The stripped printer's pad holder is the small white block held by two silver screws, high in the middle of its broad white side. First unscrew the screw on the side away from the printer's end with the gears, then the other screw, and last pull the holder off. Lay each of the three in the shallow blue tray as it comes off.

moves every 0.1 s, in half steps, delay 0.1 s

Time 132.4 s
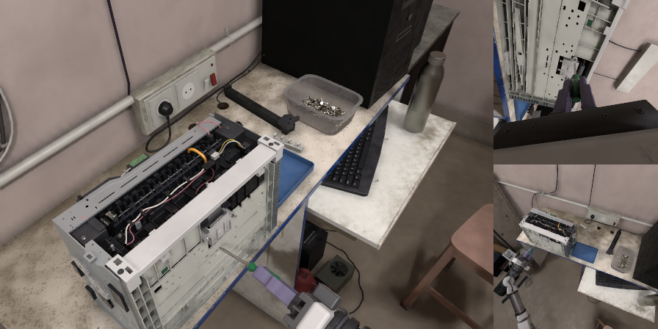C544 R505641340429498570480405477015e629679308

R498504502443500547500
R500502500478500517500
R500500500
R500500500500500500500
R500500500
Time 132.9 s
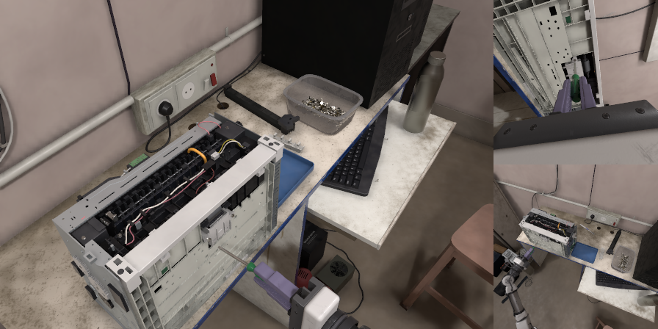C544 R505642340429500571501400502015e628679307

hold
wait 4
R502500498
hold
R500498500
hold
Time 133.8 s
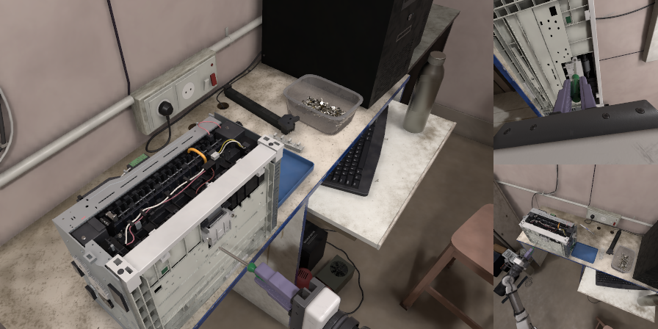C544 R505642340429500570501400501015e628679307

R496500503
R489500511502498500500
R486500516502496498500
R486500514
R489500509
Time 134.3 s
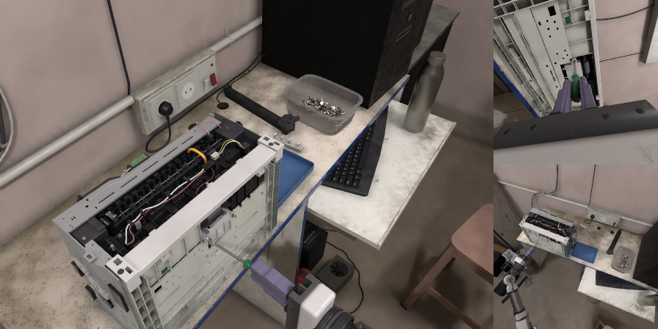C544 R503642343428500569500400500015e627679305

hold
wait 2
R500500500
R500500502
hold
hold
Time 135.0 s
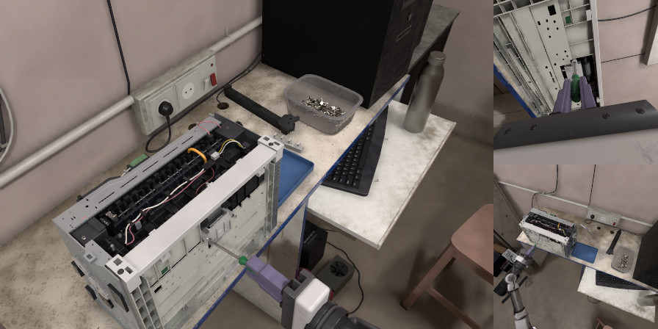C544 R501642344428500569500400500015e626679304

hold
R498500502
R496500503498500502500
R496502501489500511500
R498502500484500514500
R500500500507500493500
